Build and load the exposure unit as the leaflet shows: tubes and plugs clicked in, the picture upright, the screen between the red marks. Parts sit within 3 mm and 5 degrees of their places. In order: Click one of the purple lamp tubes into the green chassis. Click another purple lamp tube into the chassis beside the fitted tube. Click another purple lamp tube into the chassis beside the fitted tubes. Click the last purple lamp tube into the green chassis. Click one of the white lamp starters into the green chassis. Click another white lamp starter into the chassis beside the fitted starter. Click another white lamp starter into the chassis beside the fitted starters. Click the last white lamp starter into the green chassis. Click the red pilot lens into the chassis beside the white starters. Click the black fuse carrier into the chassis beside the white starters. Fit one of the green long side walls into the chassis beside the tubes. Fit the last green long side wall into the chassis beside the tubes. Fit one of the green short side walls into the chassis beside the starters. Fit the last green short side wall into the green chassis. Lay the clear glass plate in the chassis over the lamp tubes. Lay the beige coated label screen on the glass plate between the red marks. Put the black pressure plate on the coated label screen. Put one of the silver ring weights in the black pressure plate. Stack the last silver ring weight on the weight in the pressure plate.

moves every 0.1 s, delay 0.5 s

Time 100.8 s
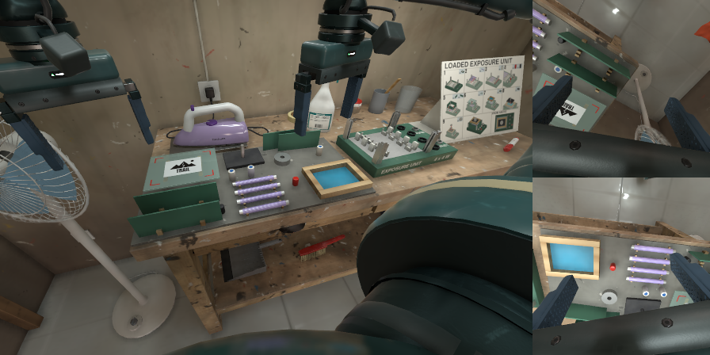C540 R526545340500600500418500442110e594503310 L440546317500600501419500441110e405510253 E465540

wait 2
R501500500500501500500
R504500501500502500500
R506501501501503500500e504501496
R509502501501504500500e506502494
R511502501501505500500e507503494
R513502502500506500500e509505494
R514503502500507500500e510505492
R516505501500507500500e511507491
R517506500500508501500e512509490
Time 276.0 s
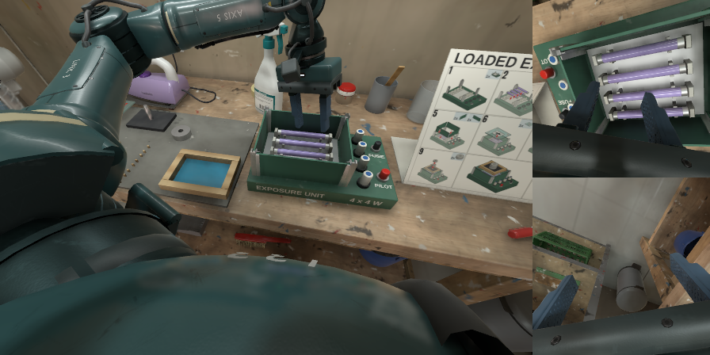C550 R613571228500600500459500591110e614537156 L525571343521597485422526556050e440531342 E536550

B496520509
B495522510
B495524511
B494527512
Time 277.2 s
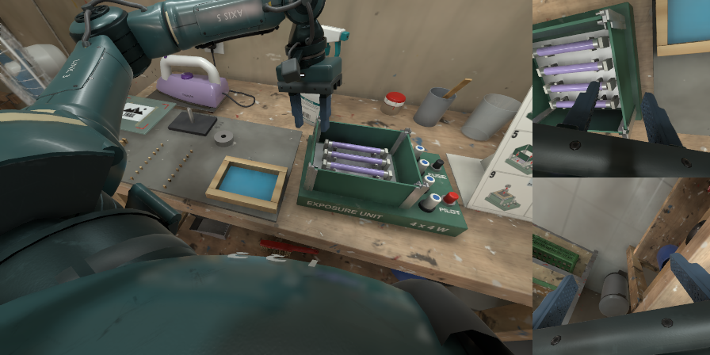C550 R613570228500600500459500591110e614537156 L525571343521597485422526556050e440531342 E536550

B491540518
B491540519
B491541520
B491542520
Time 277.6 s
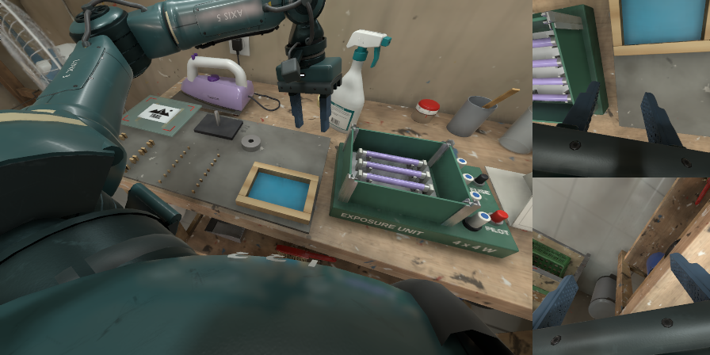C550 R613571228500600500459500591110e614537156 L525571343521597485422526556050e439531342 E536550

B490542519
B490542519
B490541519
B491541519
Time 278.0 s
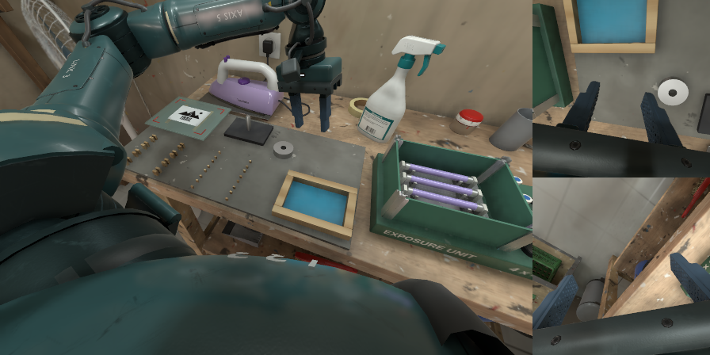C550 R613571228500600500459500591110e614537157 L525571343521597485422526556050e439531343 E536550

B491541519
B491540519
B491539518
B492537517
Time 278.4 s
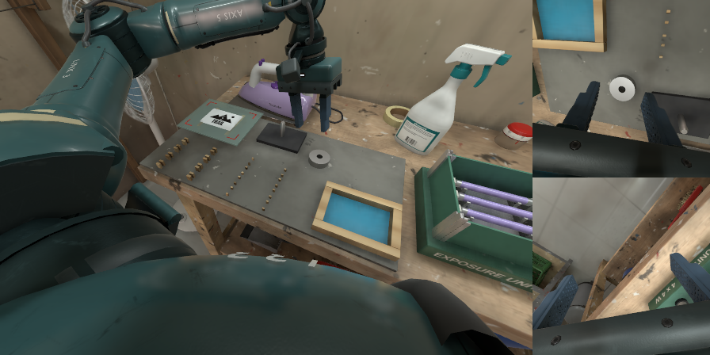C550 R613570228500600500459500591110e614537157 L525571343521597485422526556050e440531343 E536550

B492536517
B492535517
B492534516
B493532515
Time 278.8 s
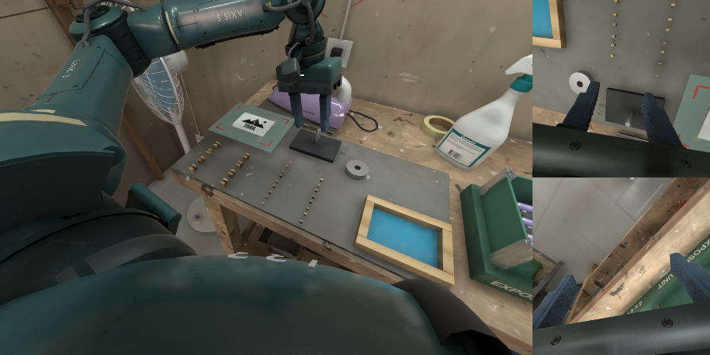C550 R613570228500600500459500591110e614537156 L525571343521597485422526556050e440531342 E536550

B494530514
B494528513
B494526511
B495523511
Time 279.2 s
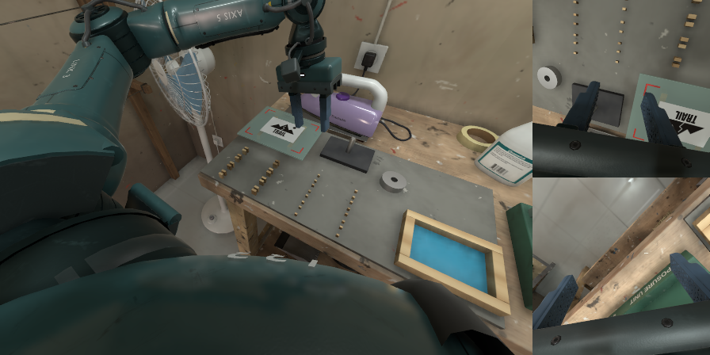C550 R613570228500600500459500591110e614537156 L525571343521597485422526556050e440531342 E536550

B496521510
B496518509
B496516507
B497514506
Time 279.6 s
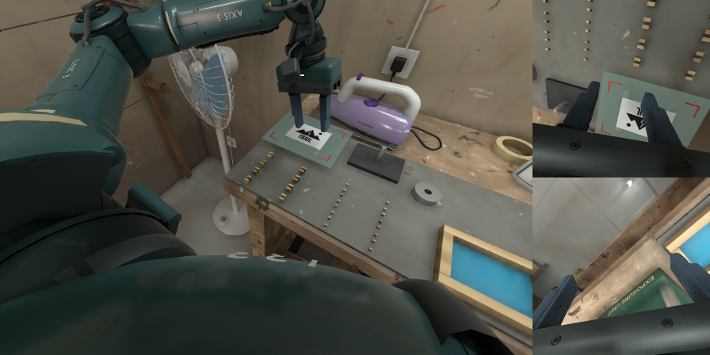C550 R613570228500600500459500591110e615537155 L525571343521597485422526556050e441531342 E536550

B498511505
B498508504
B499505503
hold
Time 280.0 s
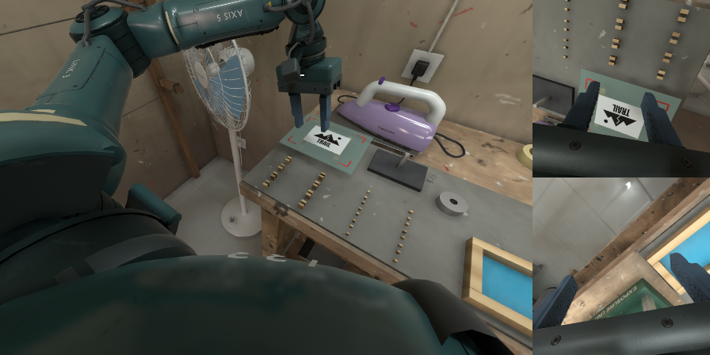C550 R613570228500600500459500591110e614537156 L525571343521597485422526556050e441531342 E536550

hold
hold
hold
hold
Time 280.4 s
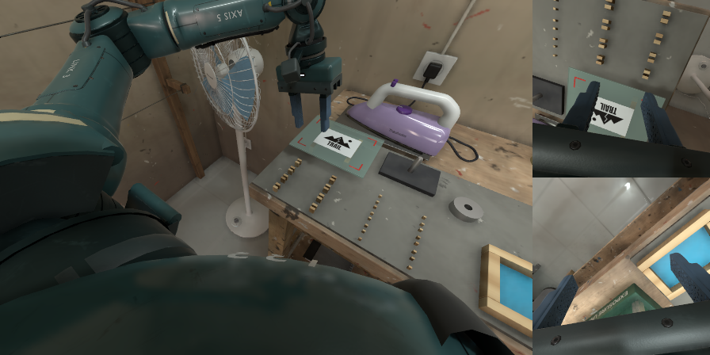C550 R613570228500600500459500591110e614537156 L525571343521597485422526556050e440531342 E536550

hold
hold
R496502512501498500460 L501502504
R490504525501497501460 L502504508
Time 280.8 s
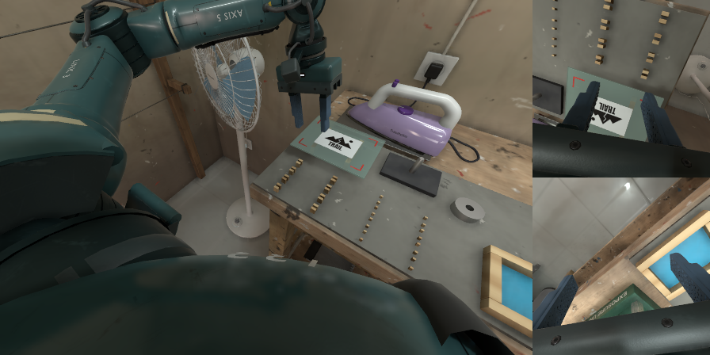C550 R613570228500600500459500591110e614537157 L525571343521597485422526556050e440531342 E536550

R485506540502495501460 L502506511
R482507548503494502500 L502507512
R480507552504493502500 L503508514
R479507554504493502460 L504509516
R480507555503493502460e513489554 L505509518
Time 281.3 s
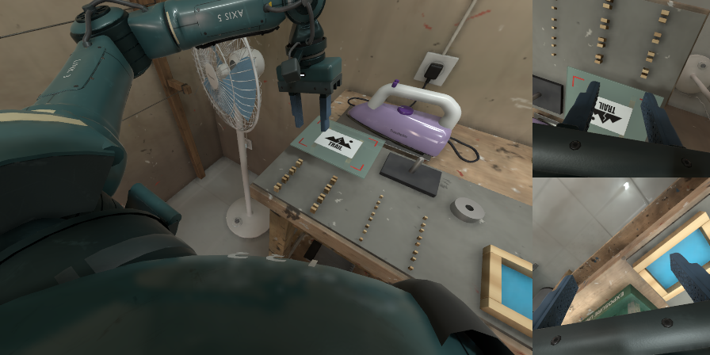C550 R612571233500600501457499590110e616535161 L525572345521597485422526556050e440532343 E536550

R480508555503493502460e509490554 L505510519
R480507554503494502500 L504510520
R479508554504494502500 L504510520
R479508554504493502500 L505510520
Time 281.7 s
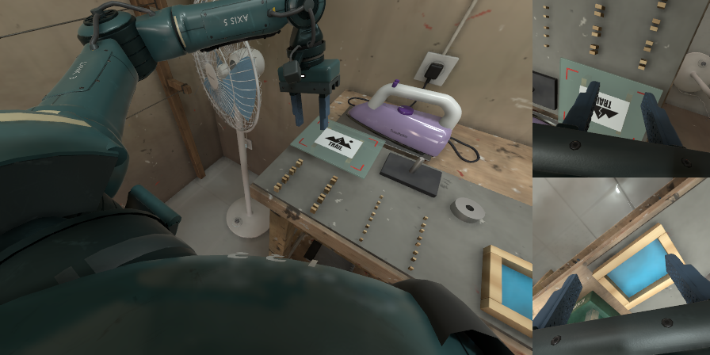C550 R604574254497600505449495586091e624531180 L527575351521597485422526556050e442533343 E536550

R480507555503493502500 L505510520
R480507555503493503500 L505510519
R480507555503493503500e487502549 L504509518
R480507555504493502500e483500548 L503508516
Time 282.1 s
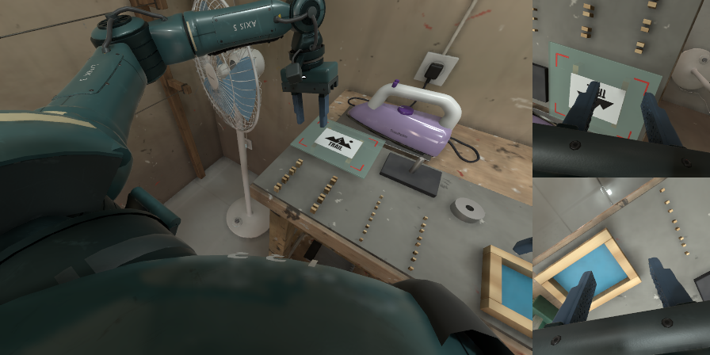C550 R596577274494600507442491581059e627528198 L528579358521597485422526556050e445534344 E536550

R480507554504493502500e480503547 L503507514
R480507554503494502500 L503507512
R480507555503494503500 L503506511
R480507555503493502500 L501504509
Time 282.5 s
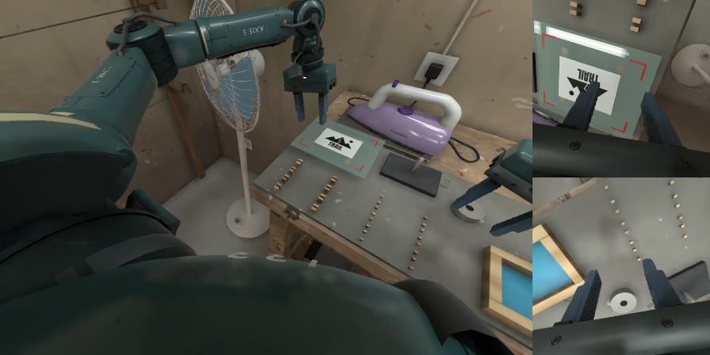C550 R588580296490599510435486575051e624529220 L530583366521596484422526556050e449536344 E536550

R480507554503493502500 L501503506
R482506551503494502500 L501502505
R484506545502495502500 L501502504
R489504534502496502500 L501501503
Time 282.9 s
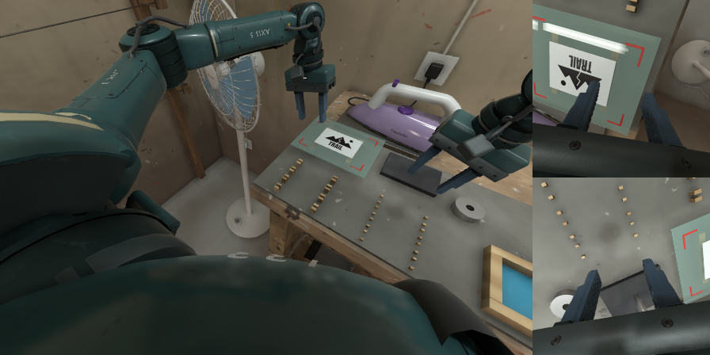C550 R579583319486598513429481568051e616530240 L532586371521596484422526556050e453537345 E536550

R493503522502497501500 L500501502
R498501512 L501501501
R499500507501499500500 L501501501
hold
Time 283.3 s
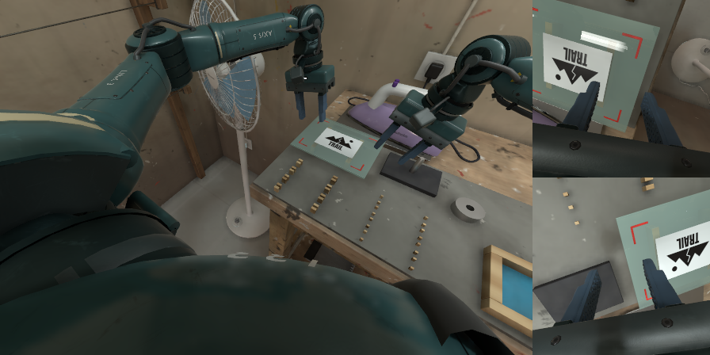C550 R570587342481597514423476559051e597534261 L532587374521596485422526556050e455538345 E536550

R500500501
hold
hold
hold
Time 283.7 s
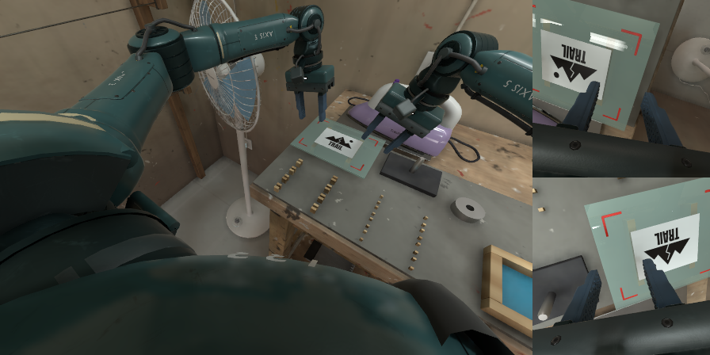C550 R568587349479597515422474557051e590536266 L532587375521597485422526556050e456538345 E536550

R501509501500501500500 L501508500500501500500
R502518502 L502516500
R503522503499502501500 L503520500
R503520503 L503518500
R501516501 L501515500
R499512500 L500511500
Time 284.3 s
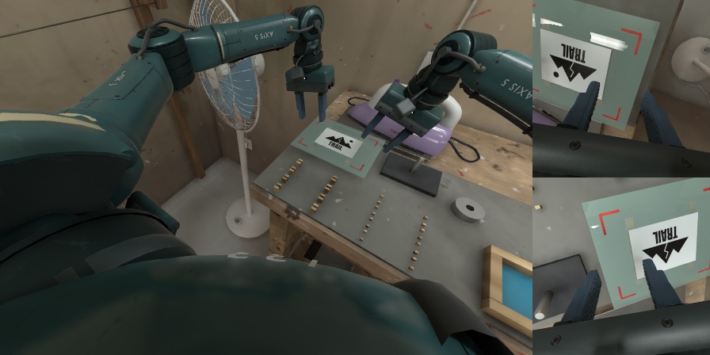C550 R568587349479597515422474556051e590536266 L532588375521596485422526556050e456538345 E536550

R499506501 L501506499
R497502503 L503502498
R495500504 L505500497
R494500504 L506499496
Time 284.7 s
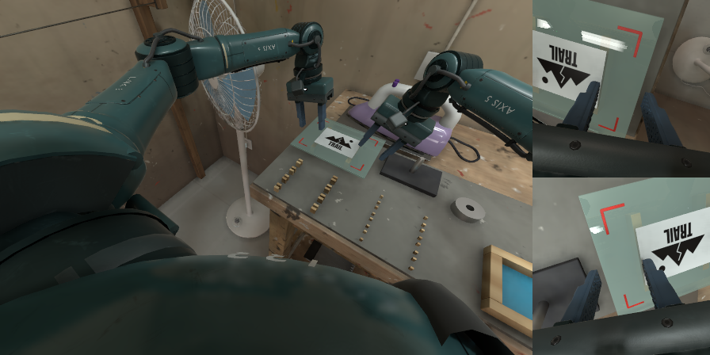C550 R569596350479597515423474558051e588540267 L534595375521596484422526557050e457541344 E536550

R493500505 L508500495
R490500507 L510500492
R489500507 L510499492
L510499492
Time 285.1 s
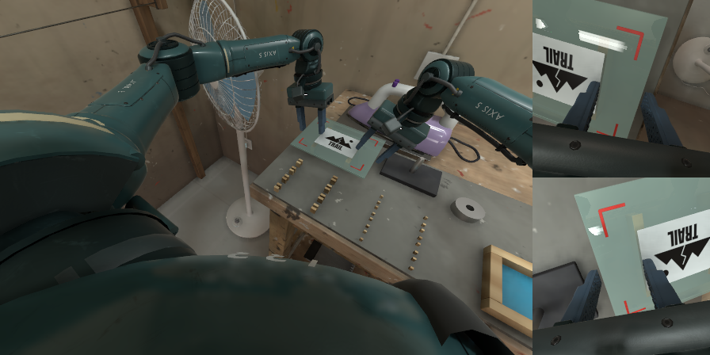C550 R568598351479597515423474558051e587541268 L535597374521597484422526557051e458543344 E536550

R489500505502500502506
R489499505503500503500 L510499493498501497507
hold
hold
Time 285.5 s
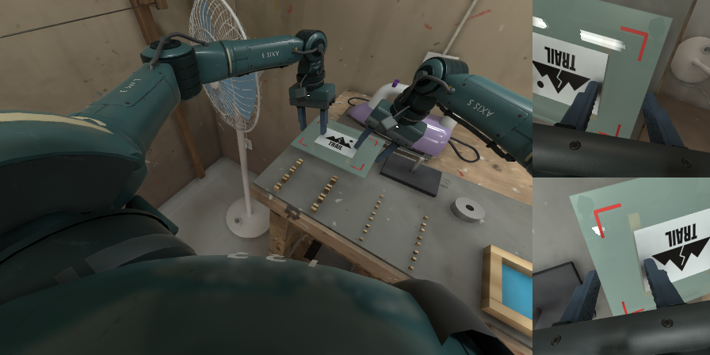C550 R568598352481597513423477559054e584541270 L535598374519597486421524556053e459542345 E536550

R491488503503498503500 L511487489
R494475500503496503500 L514475484498499496500
R502463493503493503500 L519463473498494496500e497483501
R508460485502489503500 L523460461498490496500
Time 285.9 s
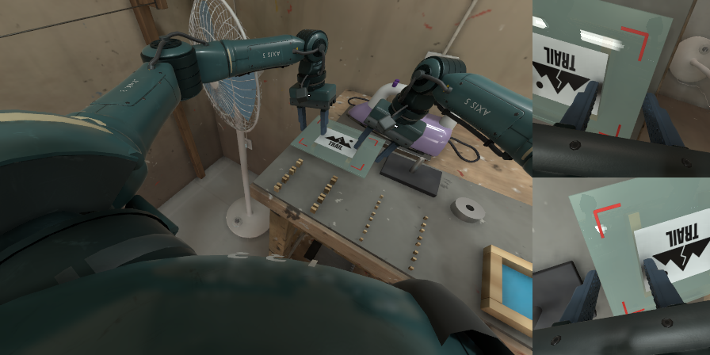C550 R568598351482597513423478560053e583541270 L535598374519597487420523556053e459542344 E536550

R512459481502486504500 L526458455498488496500
R512459480502485504500 L526459454498488496500
R509462482502486504500 L525461457498489496500
R506467485502488503500 L523466461498490496500
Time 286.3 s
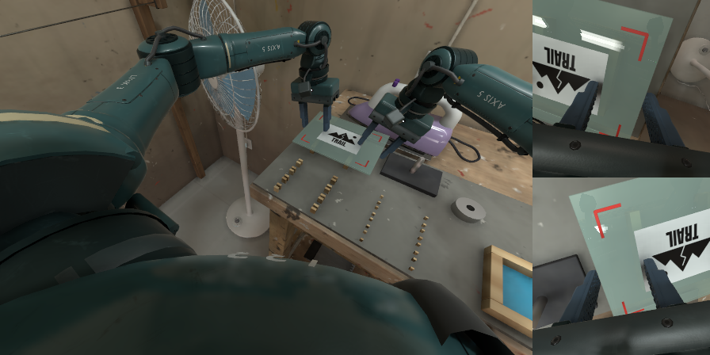C550 R571591349482597512420478556053e588537268 L537590371519597488418523553054e458538344 E536550

R501475490502491503500 L519474470498493496500
R495484495502494504500 L515482479499496496500
R490491499502496504500 L512490487
hold
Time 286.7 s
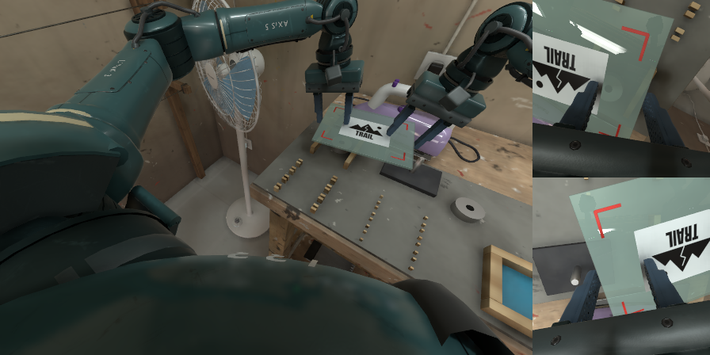C550 R580576340479597509411477540053e597530261 L543575355521597492410523537054e458531344 E536550

R487497503
hold
hold
B500498499
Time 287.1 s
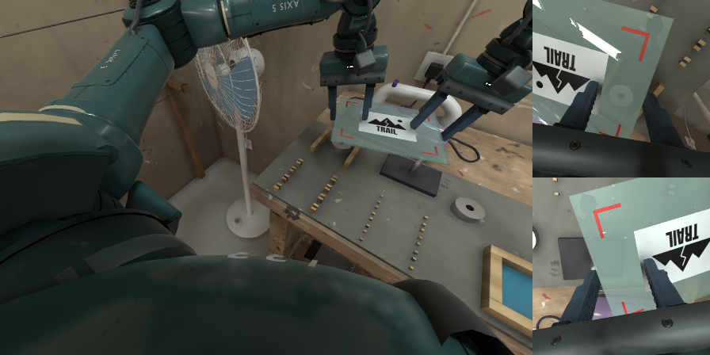C550 R584569336479597507408477533053e599527259 L546568348522597494407522530054e460528344 E536550

B501495497
B502491495
B502488493
B502484492
B503481490
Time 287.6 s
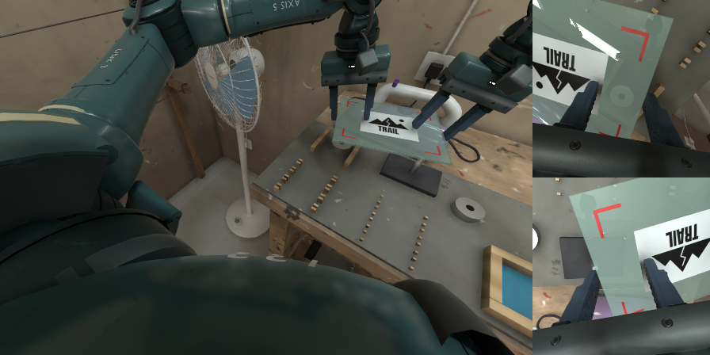C550 R585569336479597507408478533053e600527258 L546568348522597494407523530054e460527344 E536550

L510496494 B504478488
B504475486
B504472485
B505469483
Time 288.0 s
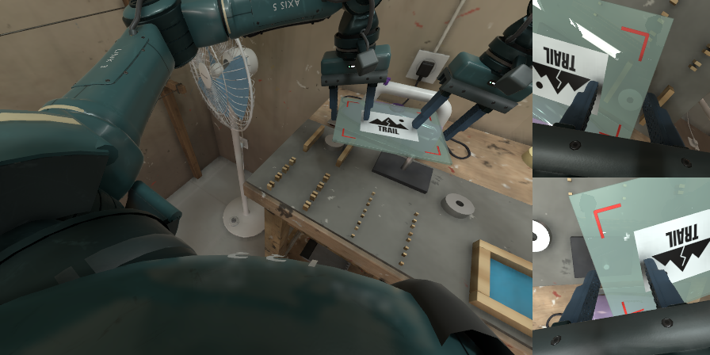C550 R585569336479597507408478533053e600527258 L546568348522597494407523530054e460527344 E536550

B506467482
B506465481
B506463480
B506461479
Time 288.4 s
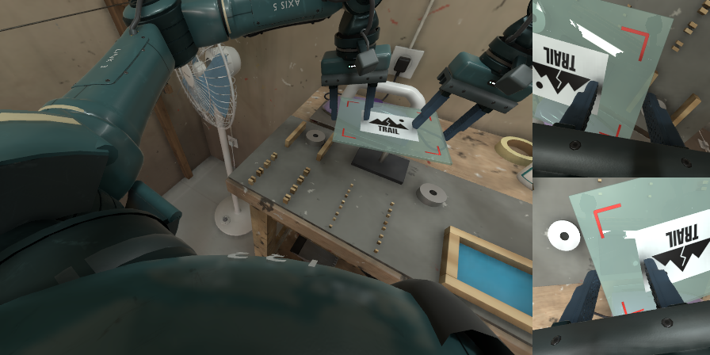C550 R585569336479597507408478533053e600527258 L546568348522597494407522530054e460527344 E536550

B506461478
B506460478
B506459478
B506459478
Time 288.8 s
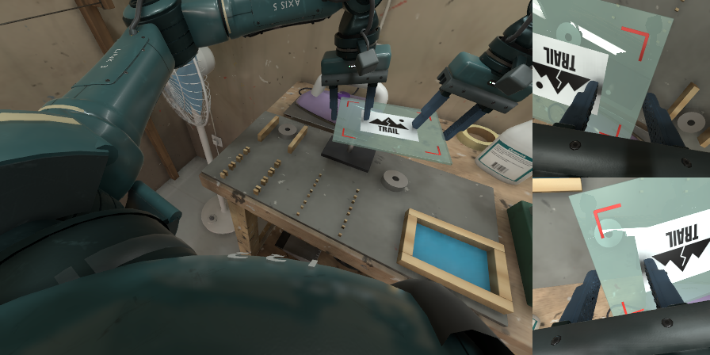C550 R585569336479597507408478533053e598527260 L546568348522597494407522530054e457527344 E536550

B506459477
B506459477
B506460478
B506461479
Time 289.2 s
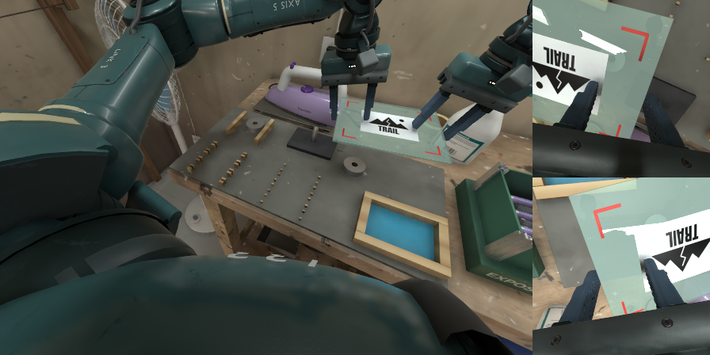C550 R585569336479597507408478533053e598527260 L546568348522597494407522530054e457527344 E536550

B506463480
B506465481
B505467482
B505469483
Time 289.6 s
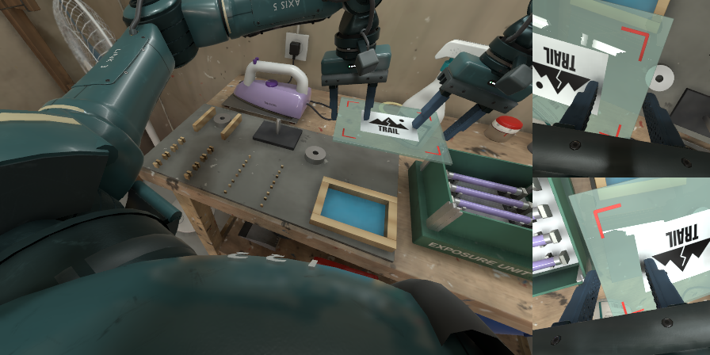C550 R584569336479597507408478533053e600527258 L546568348521597494407522530054e460527344 E536550

B504471484
B504474486
B504477487
B504480489
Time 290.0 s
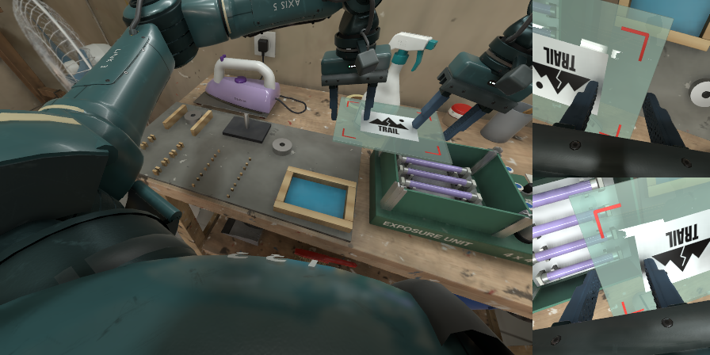C550 R584569336479597507408478533053e600527258 L546568348521597494407522530054e460527344 E536550

B503483491
B502486493
B501490494
B501494496
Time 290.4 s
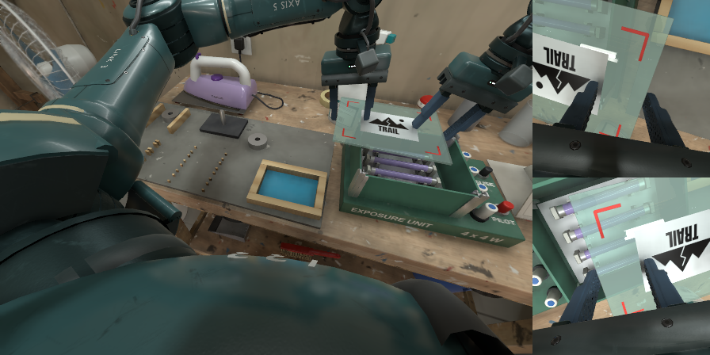C550 R584569336479597507408478533053e600527258 L546568348521597494407522530054e460527344 E536550

hold
L509497495498500495500
hold
hold
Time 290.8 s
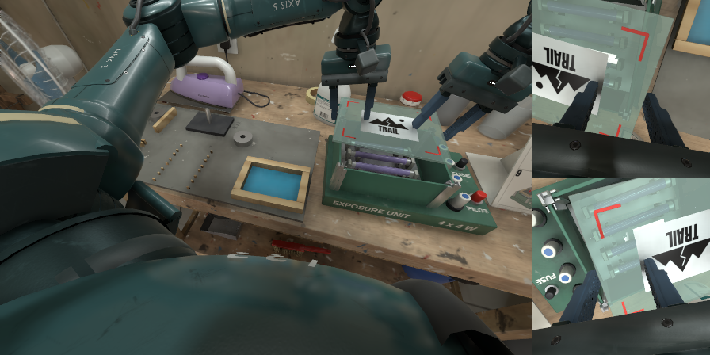C550 R584569336479597507408478533053e600527258 L546568348521597494407522530054e460527344 E536550

L509496494499501496500
hold
hold
hold
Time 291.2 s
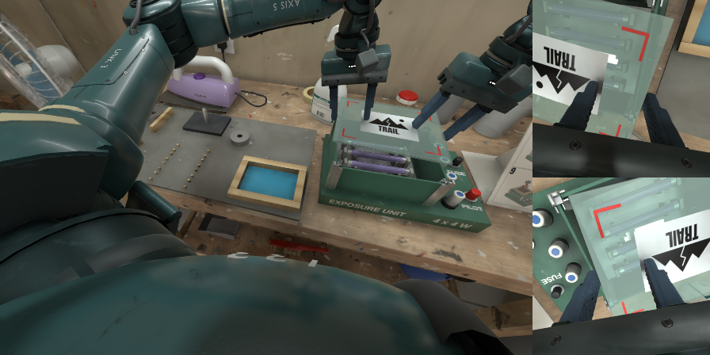C550 R585569336479597507408478533054e600527258 L546568348522597493407523529054e460528344 E536550

R490505501502496504500 L512503489499498496500
R492511500502493504500 L513509484499495496500
R493512499502493504500 L514511483499495496500
R491507500502494504500 L513507487499496495500
R489504501 L511503490499498495500
R487502502501497504500 L510500492499499495500
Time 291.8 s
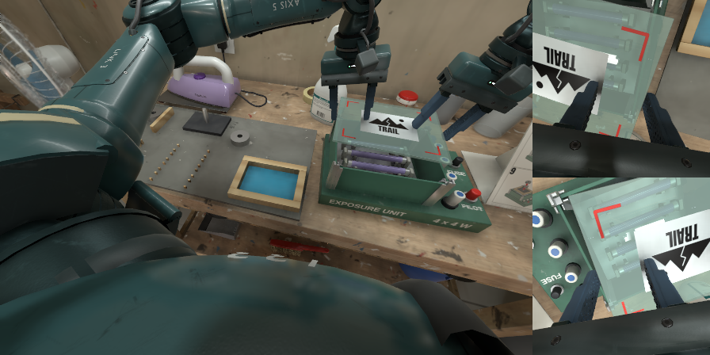C550 R585569336479597507408478532053e600527258 L546568348522597494407523529054e460527344 E536550

R487500503
hold
hold
hold
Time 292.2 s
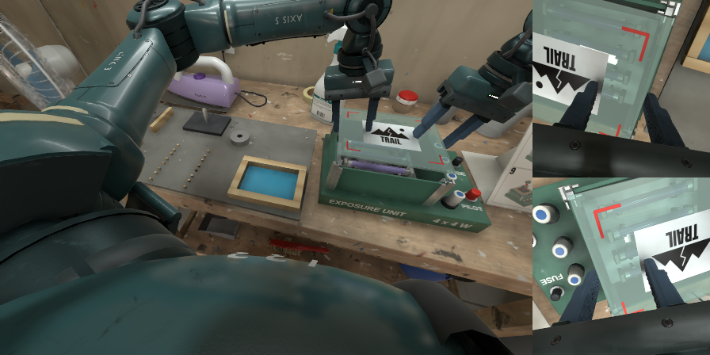C550 R587574335478597506406478525054e601529257 L547573344522597496405522522054e461529344 E536550

R485500500 L509499493
R485503499502498505500 L508502491
R485503499 L508502492500500496500
R485502501 L509500494
R486502502 L509500495
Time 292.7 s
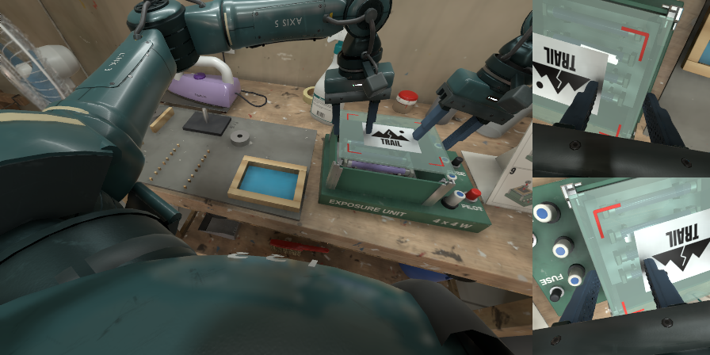C550 R587574335478598505406478525053e601530257 L548574343522597496405523521054e460529344 E536550

R486503503 L509502495
R486504503 L509503496
R486504503 L509503496
hold
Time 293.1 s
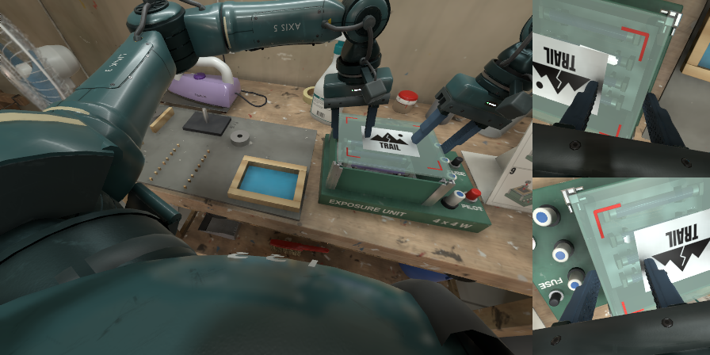C550 R587576333478597506406477524054e603531256 L547575342522598496405522521054e460530344 E536550

hold
R489499502 L506498497
R493499501 L502498497
R496498500 L499497498
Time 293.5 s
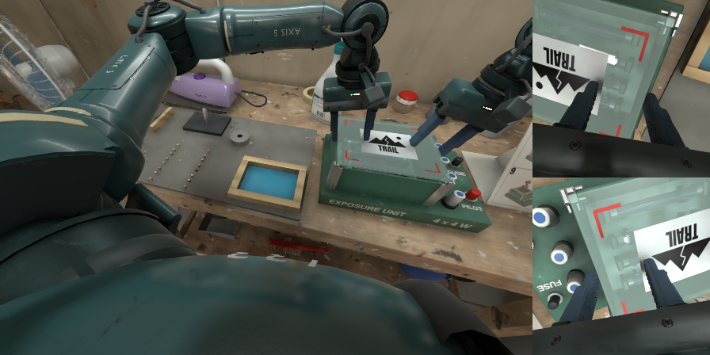C550 R587578333478597505406477524053e603532256 L547578342522598496405522521054e460531344 E536550

R500497500 L497496499
R502494499 L495491499
R503489498501500500510 L492487499499500500483
R502478494500501499500 L482487497500500502500
R499471488500503499500 L470491492500501503500
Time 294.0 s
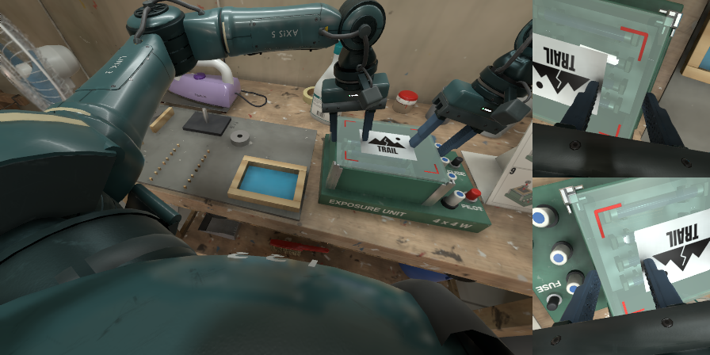C550 R587578333476597506406476523051e603532256 L546577342524597496405524521052e458531344 E536550

R494477473499507498491 L457502489501501505500
R490490457499511497500 L450514487501501506500
R488501449499513497500 L448522485501500507500
R488506447499513497500 L448523485501500506500
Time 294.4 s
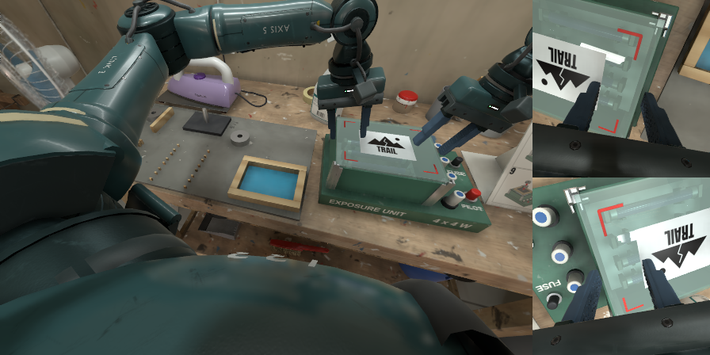C550 R587576333474596507406474522050e604532255 L545574341525597495406526521045e456530344 E536550

R489509447498513497500 L448523486501501506500
R492509447498513497500e518498460 L448523486501501507500e460505486
R496508446497513497500 L449523485501501507500
R500506445497513498500 L450521486501500506500
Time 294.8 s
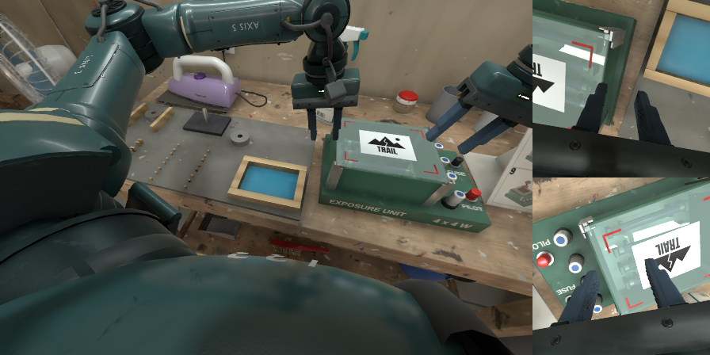C550 R585568320479597508409477533050e614528242 L526576337518598497404519522034e439532342 E536550

R505505445497514498500 L452521487500500506500
R509504446497514497500 L458518489500501506500
R515502448497513497500 L469513491501501504500
R520501449497513498500 L480509494501500503500
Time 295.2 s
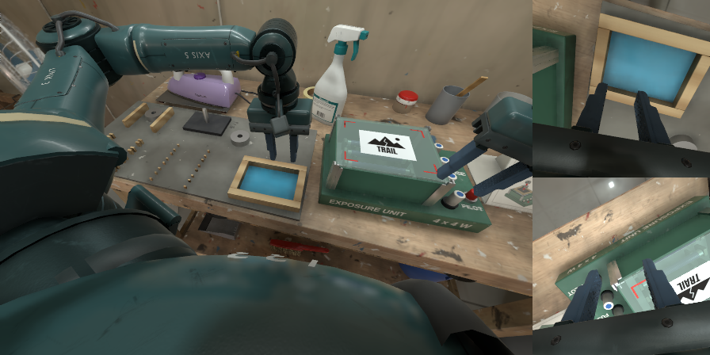C550 R581571299486598510415482550050e622527225 L504586331510600499403510523034e422534336 E536550

R525500451497512498500 L489505497
R528499452496512498500e495502444 L495502499
R531497455496512498500 L498501500
R532496455497512498500 L499500500
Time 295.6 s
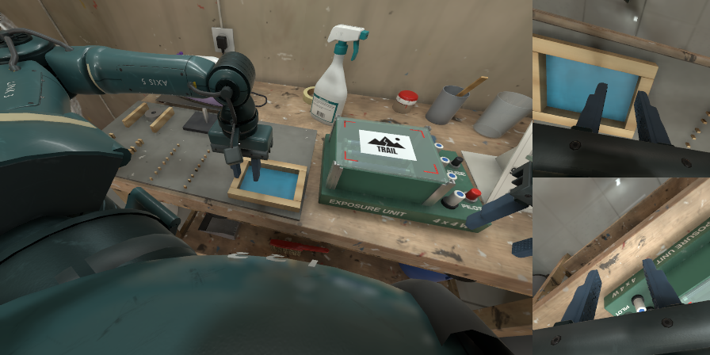C550 R582572279491599509425487565050e626528211 L488593326503600499403503524034e411537330 E536550

R533497456497511498500
R532497457497511498500
R529497461496510498500
R525497466497508498500
